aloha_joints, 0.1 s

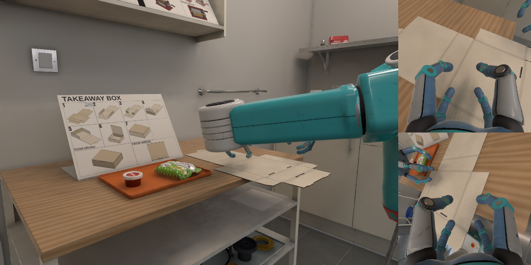R joints 109 70 -124 114 7 0 -92, 519 -176 64, 45 64 -62, -29 -56 -78, 60, tips 0 -37 123, 37 0 123, 0 37 123, -37 0 123. L joints 75 41 -62 82 -91 48 -55, 602 44 64, 31 -63 -71, -37 -77 53, 61, tips 0 37 123, 36 0 123, 0 -37 124, -36 0 123. Torso joints 330. Base. Camera -19 758 275, 76 -63 -16, -64 -77 0
[1.313, 0.718, -1.086, 1.435, -1.587, 0.845, -0.962, 0.48, 0.000, 0.037, 0.123, 0.036, 0.000, 0.123, 0.000, -0.037, 0.124, -0.036, 0.000, 0.123, 1.899, 1.223, -2.167, 1.998, 0.124, 0.000, -1.612, 0.48, 0.000, -0.037, 0.123, 0.037, 0.000, 0.123, 0.000, 0.037, 0.123, -0.037, 0.000, 0.123, 0.330, 0.000, 0.000, 0.000]

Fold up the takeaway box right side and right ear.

[1.327, 0.647, -1.051, 1.296, -1.386, 1.012, -1.397, 0.48, 0.000, 0.036, 0.123, 0.037, 0.000, 0.123, 0.000, -0.037, 0.123, -0.037, 0.000, 0.123, 1.679, 1.301, -2.012, 2.014, 0.062, 0.064, -1.677, 0.48, 0.000, -0.037, 0.122, 0.037, 0.000, 0.123, 0.000, 0.037, 0.123, -0.037, 0.000, 0.123, 0.330, 0.000, 0.000, 0.000]
